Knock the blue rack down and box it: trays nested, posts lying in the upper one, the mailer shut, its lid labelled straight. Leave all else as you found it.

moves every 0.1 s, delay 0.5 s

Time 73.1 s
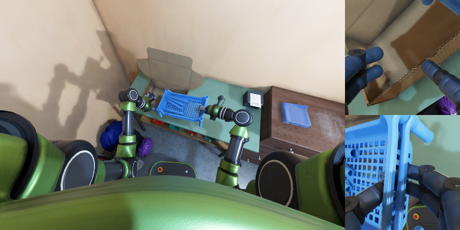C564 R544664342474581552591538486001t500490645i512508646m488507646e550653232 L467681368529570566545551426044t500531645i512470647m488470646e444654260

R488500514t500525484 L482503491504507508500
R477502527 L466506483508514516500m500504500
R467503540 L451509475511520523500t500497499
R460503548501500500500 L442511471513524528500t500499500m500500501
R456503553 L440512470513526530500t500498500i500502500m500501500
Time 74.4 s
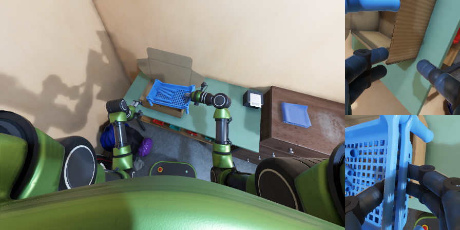C564 R524666366476582552592537485001t500490645i512508646m488507646e554654253 L443687357526567569488573433034t500526646i512476647m488474646e446654247

hold
hold
hold
hold
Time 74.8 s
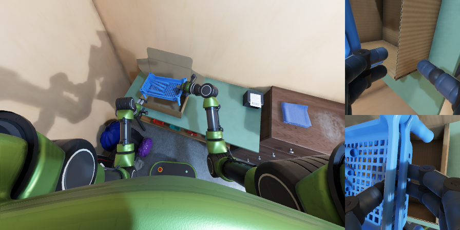C564 R512668381476582552592537485001t500490645i512508646m488507646e552652266 L451689363525567570478574437034t500526646i512475647m488475646e444654250

hold
hold
R503508505500500501500
R506520511
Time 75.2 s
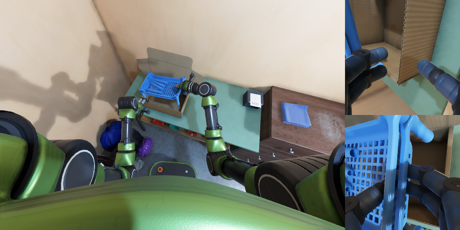C564 R512667381476582553592536485001t500490645i512508646m488507646e552652267 L452688364525567570478574437034t500526646i512475647m488475646e444654251

R506536511
R504548507500501501500
R502555501
R501557499500501500500 L501499500
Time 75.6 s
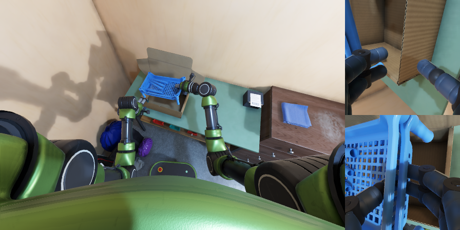C564 R512668381476582553592536485001t500490645i512508646m488507646e552652267 L452689364525567570478574437034t500526646i512475647m488475646e444654251

R500554498499501495500 L505502505498500501500
R498549499497503489500 L510507513496500501500
R495541501493506478500 L515517523493500503500
R493533503490508468500 L518526528491500503500t500495500i500504500m500504500
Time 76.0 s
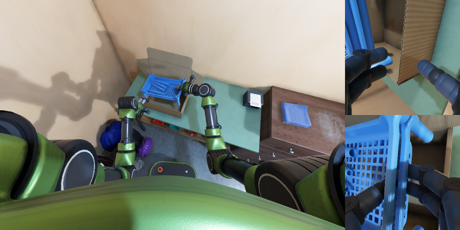C564 R513679385476582552592537485001t500490645i512508646m488507646e552652267 L452689364525567570478574437034t500526646i512475647m488475646e444654251

R493529503489510463500 L516531524491500503500t500494500i500510500m500510500
R494524504490510463500t500518490i500494498m500486494 L510530515492500503500t500494500i500510500m500510500
R496518502492508470500t500505498i500496499m500495498 L504521506t500494500i500505500m500505500
R497511501494506477500t500496502i500496498m500500499 L502511501t500498500i500501500m500501500
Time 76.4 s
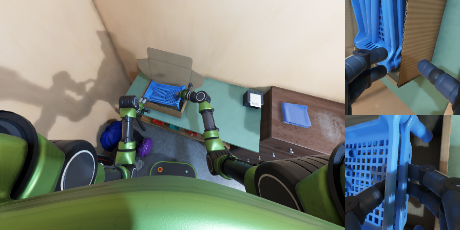C564 R513695385481584551593532483001t500490645i512508646m488507646e552652268 L453689366524568569478573435034t500526646i512475647m488475646e444654254

R498505500t500494502i500495497m500500499 L501504499t500494498i500504499m500503499
R498501500t500493502i500495496m500501499
R499498500t500493502i500496496m500502499 Lt500495498i500504499m500504499
R498496500500500498500t500481503i500505496m500514499 Lt500496499
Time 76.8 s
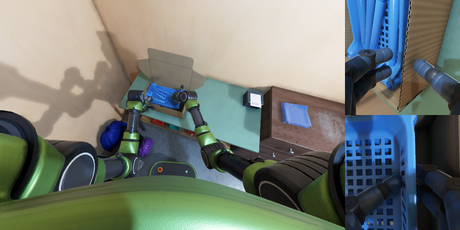C564 R512707386522589540595489471001t500494642i512515649m488508647e543648278 L458700373521576561475565428020t500520646i512483647m488483647e445653266

R497494500t500476504i500507497m500518499 Li500502499
R497493500t500476503i500507498m500513500 Lm500502500
Rt500480502m500505500 Lt500502501i500498501m500498501
Rt500486502i500501501
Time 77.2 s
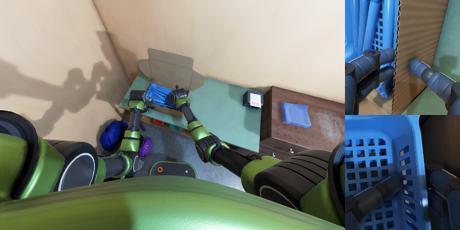C564 R512709386537586535591474468006t500492642i512519649m488511647e540646282 L458702374521577560475564427013t500516645i512487646m488486646e445653267

R500500499 Lt500502502
Rt500494501i500499501
Rt500497501 Lt500501501
Rt500499501 Li500499500
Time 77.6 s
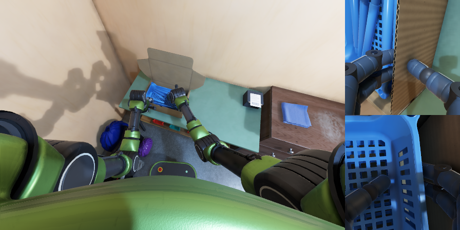C564 R511707387538586535591473468034t500474644i512525646m488525646e539646282 L458702374521577561475564427009t500514644i512488645m488488645e445653267

Rt500500501
Rt500502501
Rt500502500
Rt500503500 Lt500499499
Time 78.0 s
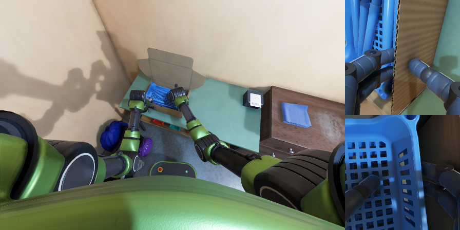C564 R510706387538586535591473468043t500465646i512525647m488526646e539646282 L458702374521577561475564427014t500516646i512486646m488486646e445653267

Rt500504500
hold
R501496497499500498500t500502500m500501501 Li500505500m500504500
R501484494497500495500t500504499i500497500m500497500 L501500499
R501474492496499492500m500498500 Lm500505500
R502471491497499492500t500495500i500506501m500506501 L500501499i500505500m500505500
R505477490497500493500t500483501i500519501m500518501 L500501499i500505500m500505500
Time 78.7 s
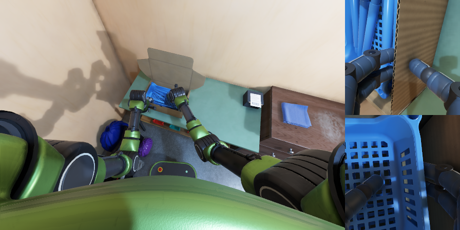C564 R510707387538586535591473468040t500469646i512525647m488526646e539645282 L458702374521577561475564427014t500516646i512486646m488486646e445653267

R507485491t500479500i500523500m500522500 L500501499i500505500m500505500
R508491492499500498500 L501501499t500498499i500501499m500501499
R508495494t500492499i500509499m500510499 L501501499t500494498i500503498m500503498
R507497495m500507499 Lt500493498i500504498m500504498
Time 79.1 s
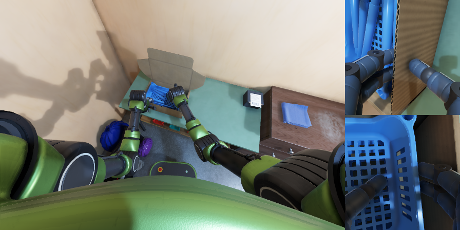C564 R511702385542584533589467470034t500473645i512524647m488525646e538645282 L458702374521577561475564427009t500516645i512490646m488490646e445653266

Lt500493498i500505498m500505498
Rm500501500 L500500499t500493498i500506498m500506498
Lt500492497i500507497m500507497
Lt500492497i500508497m500508497
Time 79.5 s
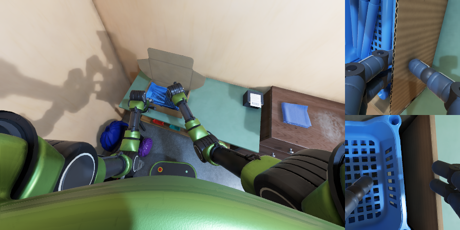C564 R513697383546583532588463470075t500453646i512545647m488544647e539646281 L458703374521577561475564427005t500515645i512493647m488493646e445653267

R501500499
R502500499 Lt500491496i500509496m500509496
R508502496 Lt500489496
R516506493501500499500 Li500510495m500510495
R520506492 Lt500488495i500511495m500511495
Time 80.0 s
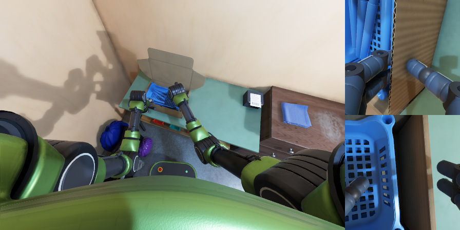C564 R514696382546583532588462471080t500451645i512547647m488548646e539646280 L458703374521577560475564427002t500513644i512494646m488494646e445653267

R521504492 Lt500488495
R519501493 Lt500487494i500512494m500512494
R517500493
R513499495 Lt500486493i500514493m500513493
R509499496 Lt500487494i500512494m500512494
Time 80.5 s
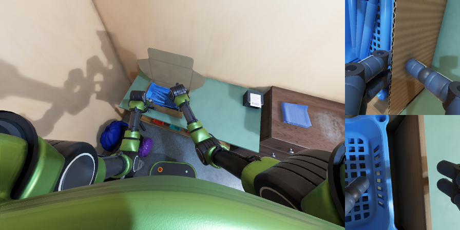C564 R517698381546583532588462470080t500451645i512547647m488548646e540647279 L458703374521577560475564427001t500512644i512494646m488494646e445653267

R502491499 Lt500495498i500505498m500505498
R496481501i500498500m500497500 Lt500501500i500499500m500499500
R498465500504495503500i500490500m500489500 L500498500t500502500i500498500m500498500
R505453497509487507500t500505500i500497500m500496500 Lt500503500i500497500m500497500
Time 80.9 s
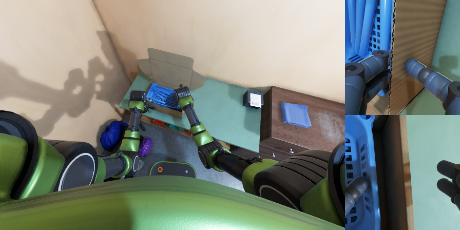C564 R523698379547582532588462470080t500451645i512547647m488548646e543649274 L458703374521577560475564427001t500512644i512494646m488494646e445653267

R518446494515478512500t500502500i500499500 L501498499t500504500i500496500m500496500
R530443494520472515500t500505500i500495500m500495500 L501497498t500512501i500486500m500486500
R541445500522470516500t500505500i500495500m500495500 L501490495502499498500t500515501i500484500m500485500
R550450510523470516500t500505500i500495500m500495500 L499481492504497495500t500503501i500494500m500494500
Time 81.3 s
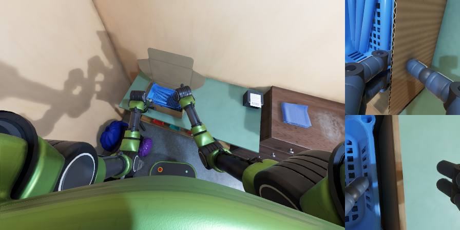C564 R523694379546582534588463471077t500451645i512545647m488545647e543649274 L458703374521577560475564427004t500514644i512493646m488492646e445653267

R557456522522471515500t500505500 L492468497506493489500t500506500i500491500m500491500
R563462531521472514500t500506500i500496500m500496500 L482458506507489483500t500512500i500486500m500486500
R562467534520475513500t500514498i500489498m500489498 L470454524507487477500i500485500m500484500
R557473532517478512500t500501500i500500499m500499500 L461457539505487474500t500508500i500489500
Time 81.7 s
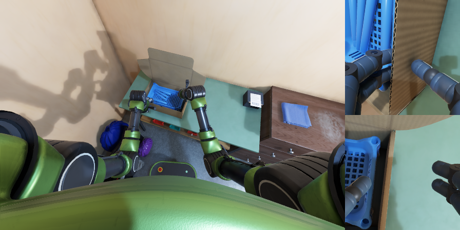C564 R530677378521579557598480491066t500456645i512539647m488539647e551653263 L458702374521576561475564428026t500524645i512482646m488482646e445654266

R541480523513485508500i500503500m500503500 L455459550504488472500m500495500
R524488513 L452461554503488471500
R509494504503497502500 L452461556503488472500
L454462557502489473500
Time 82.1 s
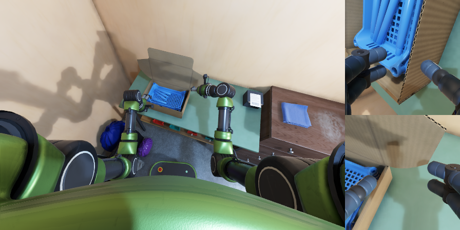C564 R548664388488565575598495520052t500464645i512534646m488534646e558652268 L454690375526568568493572431050t500535645i512468646m488468646e444654265

L462464560501492476500
L471466564500494480500
L483469570499498485500
L493472574497501489500
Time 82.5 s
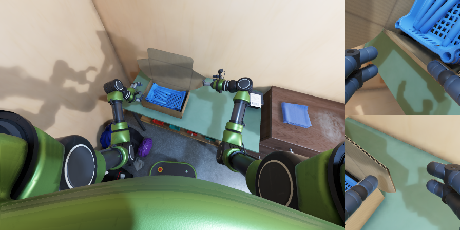C564 R557659393473555579595500532057t500462645i512536646m488536646e563649274 L439678392536556575525571434057t500538645i512463646m488464646e437650279

L500475571496503493500
L504478563496503495500
L505484544
L504490523499501499500
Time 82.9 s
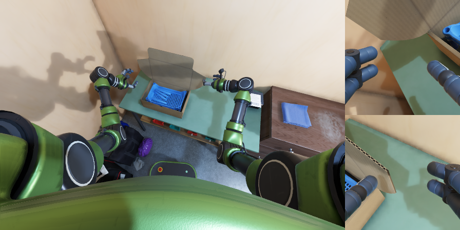C564 R558658393473555579595500532058t500462645i512536646m488537646e564649275 L430668410542547578545564437058t500538645i512463646m488464646e429643295

hold
hold
hold
hold
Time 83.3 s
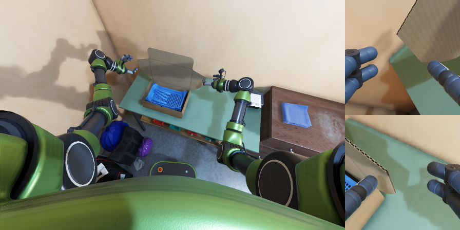C564 R558659393473555579595500532058t500462645i512536646m488537646e564649274 L429661432549546575549557434058t500538645i512463646m488464646e422624318

R490501503 L513500498500501500500
R480503506500501500500t500504500i500496500m500496500 L525501497500502500500t500496500i500504500m500504500
R474504508t500512500i500488500m500488500 L531502494t500488500i500512500m500512500
R476504507t500512500i500488500 L528503492i500512500
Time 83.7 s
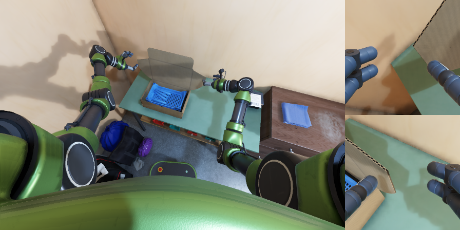C564 R558658393473555579595500532058t500462645i512536646m488537646e564649274 L430659436549546574549556433058t500538645i512463646m488464646e421616325

R483503505t500512500i500488500m500488500 L519502493t500488500i500512500m500512500
Rt500505500i500495500m500496500 L511501495t500495500i500505500m500505500
R496501500t500505500i500495500m500496500 L505499497t500496500i500505500m500505500
R498500500t500505500i500495500m500496500 L503499498t500496500i500505500m500505500
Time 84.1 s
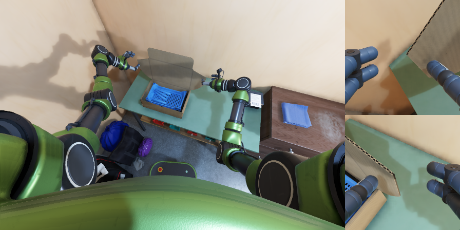C564 R554659394473555579595500532054t500464645i512535646m488535646e563649275 L434659436550546573548556432054t500536645i512465646m488465646e422617324

R498500500t500505500i500495500 L503499498t500496500
Rt500505500i500495500m500496500 L503500498t500495500i500505500m500505500
R498499499t500505500i500495500m500496500 L503500498t500495500i500505500m500500499
Rt500505500i500495500m500495500 Lt500495500i500505500m500500499
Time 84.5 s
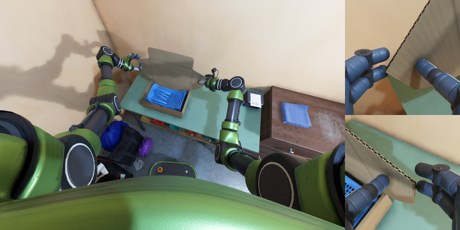C564 R549660396474555579595500532029t500477645i512522647m488523646e561649275 L440660435550546573548556432029t500523645i512477647m488478646e426621322

R499499499t500501500i500495500m500501500 L502499498t500494500i500501500
Rt500499500i500495500m500501500 Lt500494500m500501500
Ri500495500 L501499499500500500500t500493499i500500499m500501500
Ri500495500 L501499499t500493499
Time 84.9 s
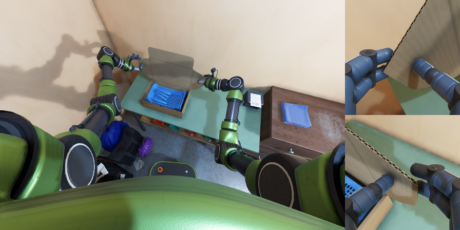C564 R548661397474555579595500532018t500483645i512516647m488519647e561649275 L441661434551546573547556432022t500520646i512483647m488479647e426622321

Ri500495500 Lt500492499
Rt500501500i500499500m500499500
Rt500510496i500494497m500492497 Lt500497499
Rt500504500i500497500m500496500 Lt500490495i500510497m500510497
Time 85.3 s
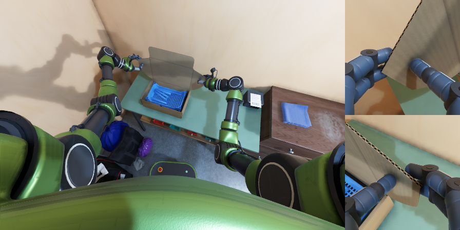C564 R548660397474555579595500532015t500483646i512510647m488520647e561649275 L441661434551546573547556432020t500516647i512481647m488477647e426622321

Rt500501500i500499500m500499500 L500497499t500481490i500516494m500516494
Rt500508497i500493497m500492498 Lt500477487i500521492m500520493
Rt500516492i500487493m500485494 Lt500480490i500519492
Rt500520489i500484491m500483492 L501498499t500485493i500519492
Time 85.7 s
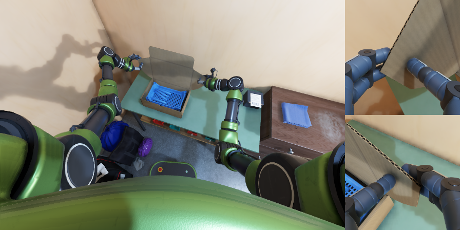C564 R548660397474555579595500532010t500485645i512506646m488519647e561649275 L441661434551546573547556432018t500514647i512480647m488476647e426622322

Rm500485493 Lt500488494
Rt500518491i500485492m500486494 Li500518492
hold
R498499494501503500500 L498499493499497497500
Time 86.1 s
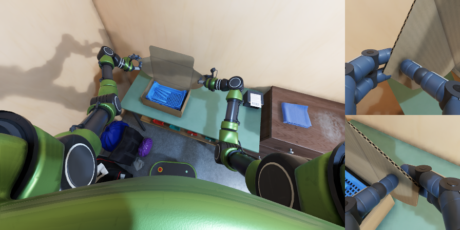C564 R547661397473555579595500532004t500488644i512503645m488515646e561649275 L441661434551546572547555431003t500504641i512485646m488484645e426621322

R494500485502507500500 L496499483496494493500
R485500476503512500500 L496500472492490487500
R475500469503516500500 L500500461489487482500
R466499470504518500500 L507499456487485479500t500487495i500517492m500514495
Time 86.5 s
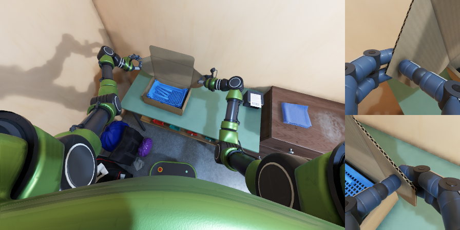C564 R547661397473555579595500532001t500490643i512503645m488514645e561649275 L442660434551546572547555431002t500504642i512486646m488485645e426622322

R459499474504519501500 L517499455486485477500
R455499483505519501500t500514493i500483491m500488495 L527499460485485477500
R452500493505519501500 L535500466485485477500i500518491m500510496
R455504493506516501500m500491497 L533505468488487479500t500488494i500519491m500508497
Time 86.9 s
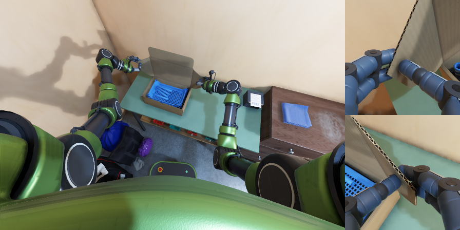C564 R544661391482553583597499522000t500491643i512503645m488513645e558652265 L440661427550547573559544432000t500504641i512488645m488486645e426628315

R461512484507511500500 L522514465494491483500t500487493i500521490m500505498
R469521472508506500500i500481490m500494498 L508524460500495487500
R476529463509503500500 L498533456504499491500t500485491m500503499
R482536461510500499500t500516492i500479489m500497499 L493539458506501493500
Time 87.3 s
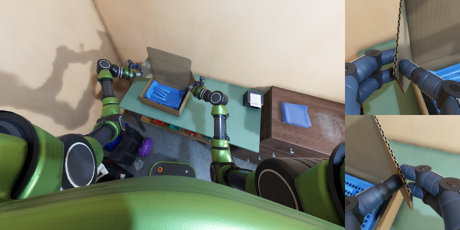C564 R533661386497550586600499504000t500492642i512504645m488510644e555654255 L445660416548547574576520438000t500503643i512487646m488490643e429637305

R486541464510499499500 L491543462507502495500
R490544469509498499500m500499500 L491546469507502495500
R492553472507497499500t500517490i500483492m500494497 L492552473506503495500t500483490i500517494m500508497
R494553477508497498500 L492552479507504495500
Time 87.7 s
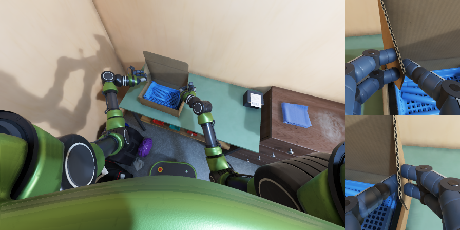C564 R521666379509543590599500490000t500491643i512505645m488507643e555654244 L450666404548541577585501447000t500505644i512486645m488491643e434647288

R497549481508497498500 L491541487509503495500m500508497
R501535487509498498500t500506498i500492496m500497500 L492534490508503495500t500489494i500511496m500509497
R503522491506499499500t500495504i500506501m500504503 L495521492t500508506i500499503m500498504
R503511494t500486505i500515502m500511503 L498510495
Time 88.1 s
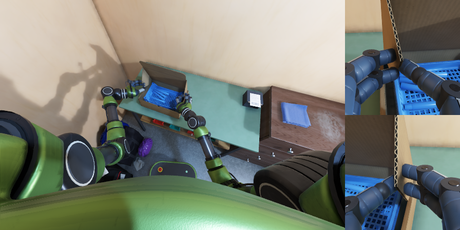C564 R517676371509530595600501491000t500492643i512507647m488507643e558654235 L447679394552531580584500446000t500498640i512493643m488491643e434650280

Rt500484505i500514502m500513503 L500503497501500500500i500501502m500500502
Rt500487503i500513501m500510502 L501501499i500504500m500504500
Rt500493501 Li500504500m500505500
Ri500504500 Lt500499499i500501499m500501499
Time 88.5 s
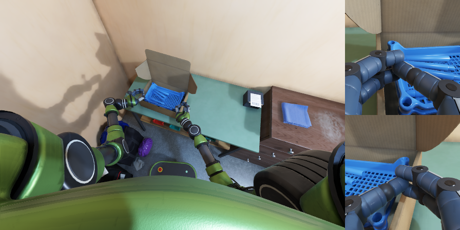C564 R516690364506523597600500494000t500497641i512502645m488506643e560653231 L445690390556521580582500443000t500499641i512493645m488492644e432649280

Lt500490495i500508497m500507497
Lt500482490i500514493m500513494
R505494500499498500500t500492500i500508500m500508500 L497494503499501501500t500486491i500511494m500511494
R514483502496495500500t500488500i500512500m500513500 L490484510497502502500t500503498i500497499m500496499
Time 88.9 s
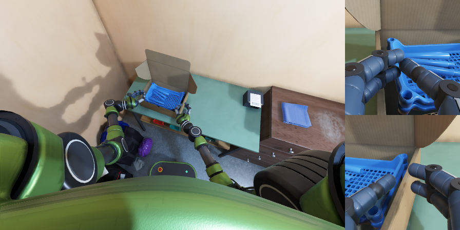C564 R517691364506521598600500494019t500482645i512517646m488518646e560653231 L445691390556520580582500443000t500505646i512494647m488493647e432649281

R525472505493491499500 L482471519495504504500t500518501i500480501m500482501
R535462507489487499500 L475460528493505506500t500530503i500473502m500476502
R543456508487485498500 L471453533491506508500t500525503i500478502m500478502
R547453508485483498500 L468449537490507509500t500515501i500488500
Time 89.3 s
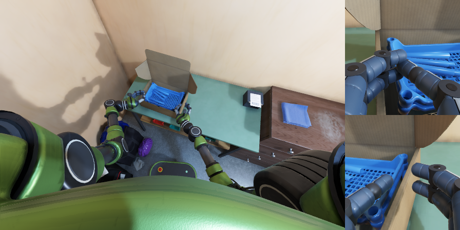C564 R517691364506522597600500494024t500479645i512520646m488520646e560653231 L445691390556521580582500443000t500501643i512497645m488496645e432649281

R545453510485483497500 L472449537490507509500
R536455516486484497500 L482452536490507508500
R522461524488487498500 L498459533491506507500i500499500
R506470532491490499500 L516468530493504505500
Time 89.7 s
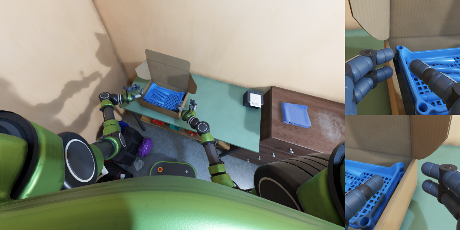C564 R525680367493530595600499507045t500469645i512530646m488531646e556653230 L438681398558529576579501439035t500526645i512474647m488475647e427645290

R494479534494493499500t500506500i500494500m500494500 L526478525496503504500t500493500i500507500m500507500
R491488529t500511500i500488500m500489500 L526488519t500488500i500512500m500512500
R491494520t500511500m500488500 L520494512499501501500t500488500i500512500m500512500
R494497511499499500500t500511500i500488500m500488500 L512497506t500492500m500508500
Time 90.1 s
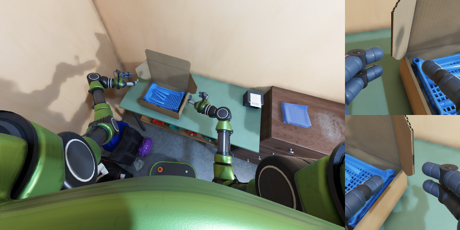C564 R536668370479543588597499523045t500468645i512531646m488531646e554654238 L431668408561541568575501433045t500532645i512470647m488469647e421637302

Rt500504500i500495500m500495500 L506499502t500495499i500504499m500505499
R499499502t500504500i500495500m500495500 L503499500t500498500i500502500m500502500
Rt500504500i500495500m500495500 L503499500t500495500i500505500m500505500
R500500501 L503499500
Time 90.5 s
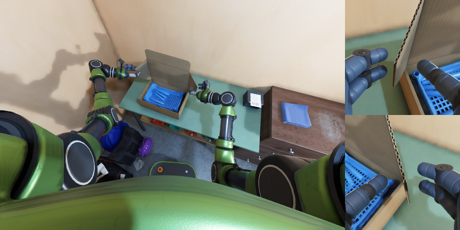C564 R535661381473550583595500531027t500478645i512522646m488522646e556654256 L438661416561547564572500431026t500522646i512479647m488479647e422630311

R500499501t500504500i500495500m500495500 L503499500t500495500i500505500m500505500
R500499501t500504500i500495500m500495500 L502499500t500495500i500505500m500505500
R500499501t500504500i500495500m500495500 L502499500t500495500i500505500m500506500
R499500501t500504500i500495500m500495500 L502499500t500495500i500505500m500506500
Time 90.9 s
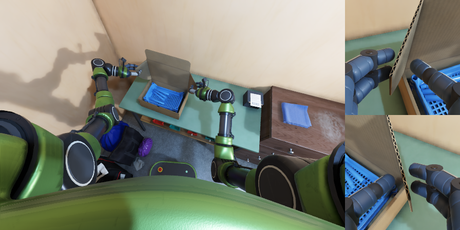C564 R534661382473550582595500531015t500483645i512515646m488516646e556654258 L440661417561547564572500431017t500517645i512483646m488483646e423630312

Rt500504500i500495500m500497500 L503499500t500495500i500505500m500501499
Rt500502499i500498499m500497499 Lt500499500i500503500m500503499
R500500500t500510495i500492496m500491496 Lt500491495i500506497m500510496
Rt500518490i500486492m500484492 Lt500484490i500513493m500517492
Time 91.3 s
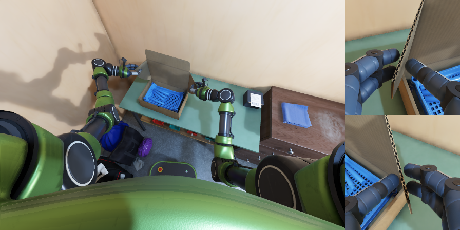C564 R534661383473550582595500531005t500488645i512509647m488510647e556653259 L440661417561547564572500431006t500511645i512489647m488488647e423630313

Rt500520488i500484491m500482491 Lt500479487i500516491m500520490
R501499499t500520489m500482491 Lm500519491
Lt500480489
hold
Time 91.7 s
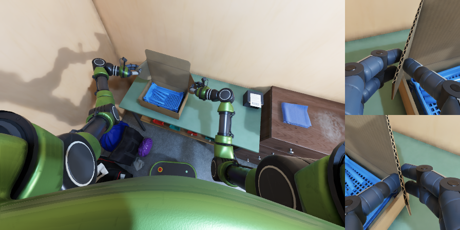C564 R533661383473550582595500531000t500491645i512506646m488508647e556653259 L441661418561547564572500431000t500508645i512493647m488490647e423629313

hold
R501498498
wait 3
R494499497501506500500 L504499494500498500500
R486500495502512500500 L508499490501496500500
R476500494502519500500 L513499485501494499500
